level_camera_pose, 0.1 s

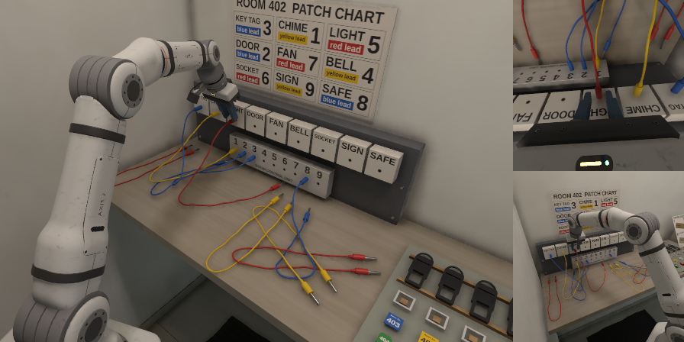R -74 419 991, 27 90 34, -78 0 62, 26. Camera 608, 1 53 85, 100 -2 0
R481605498527590534422500562026

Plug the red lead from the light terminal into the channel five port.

R482601493527590533422500563026
